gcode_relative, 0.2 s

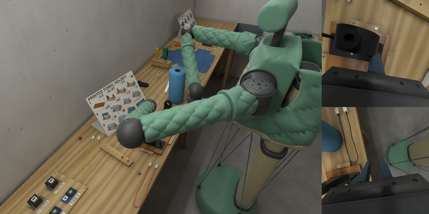R 394 -48 122, 0 -38 -93, -100 0 0, 29. L 622 277 52, -1 34 -94, 100 1 0, 0. Base. Camera 146 1041 1098, 32 -67 -67, -90 -43 -1

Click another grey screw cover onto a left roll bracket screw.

T2 G91 G1 X-0.7 Y-0.3 Z3.9 A0.1 B0.1 C0.0 S0.0
